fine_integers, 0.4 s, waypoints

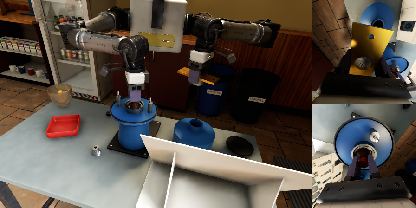R 592 -54 216, 0 1 -100, -96 -30 0, 23. L 511 179 275, 0 0 -100, 82 -58 0, 58. Camera 1156 25 552, -84 0 -54, -4 100 6
59171,-5441,21623,-25244,18608,18,2275,51063,17908,27532,-27896,-14436,-48,5765

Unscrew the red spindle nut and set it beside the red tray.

59195,-5551,21631,-30829,5759,52,1358,51084,17867,27668,-27901,-14438,-49,4687
